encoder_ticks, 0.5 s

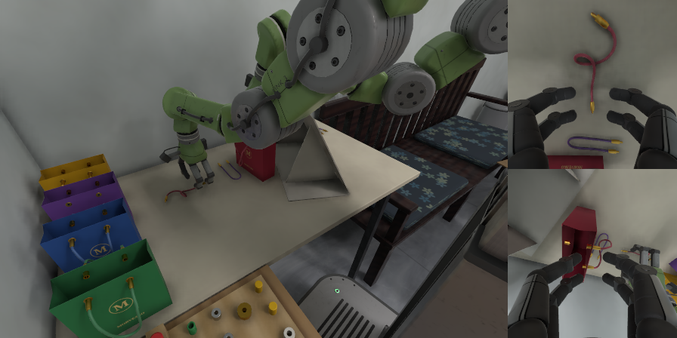R joints -36 -4 32 88 127 125 68, 471 45 192, 30 4 -95, -19 98 -2, 30, tips 18 -23 146, 18 23 147, -18 23 146, -18 -22 146. L joints 2 18 13 53 148 102 -37, 553 211 25, 0 0 -100, 100 -6 0, 43, tips 19 29 131, 18 -30 131, -18 -30 130, -18 29 131. Torso joints 820. Base. Camera -17 477 509, 60 -54 -59, -67 -74 -2
1634,2002,2417,3053,3498,3475,2824,30,18,-23,146,18,23,147,-18,23,146,-18,-22,146,2067,2258,2194,2656,3735,3212,1626,43,19,29,131,18,-30,131,-18,-30,130,-18,29,131,820,0,0,2048

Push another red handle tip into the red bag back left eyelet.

1611,2015,2394,3044,3453,3481,2971,30,18,-23,147,18,23,147,-18,23,146,-18,-23,146,2067,2258,2193,2656,3735,3212,1626,43,18,30,131,18,-30,131,-18,-31,130,-18,29,131,820,0,0,2048
